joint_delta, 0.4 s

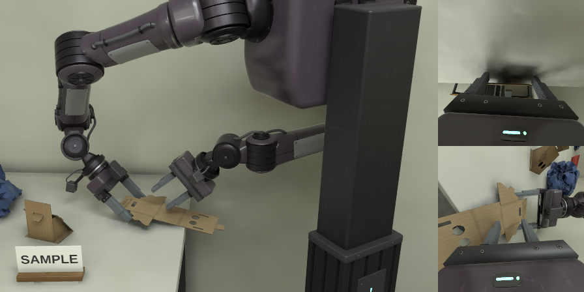R joints 2 1 -81 88 33 -39 93, 291 244 56, 53 55 -64, 45 46 76, 45. L joints 64 48 -108 61 -73 40 144, 346 300 17, -49 -51 -71, 72 -69 0, 94. Torso joints 863. Base. Camera -831 787 660, 79 -49 -36, -53 -85 1

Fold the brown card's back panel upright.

R503522497499471521522500 L494509508511504496513500
